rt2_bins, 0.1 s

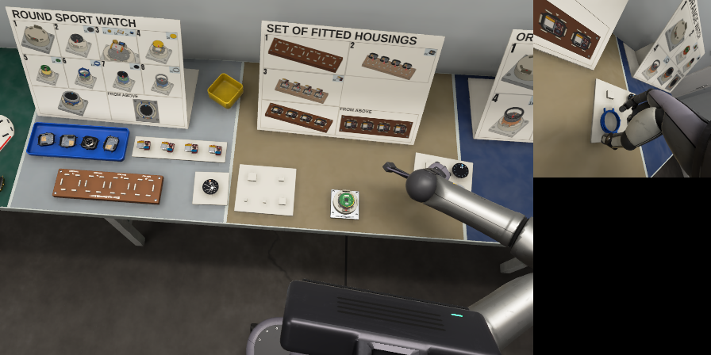R 472 -283 50, 0 1 -100, 63 -78 -1, 30, tips 13 10 105, 12 69 106, 5 36 62, -8 33 56. Base. Camera 65 110 1165, 36 0 -93, -3 -100 -1

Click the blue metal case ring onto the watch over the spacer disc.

0 128 126 126 128 128 118 159 128 128 128 128 128 128 128 128 128 128 128 128 128 128 128
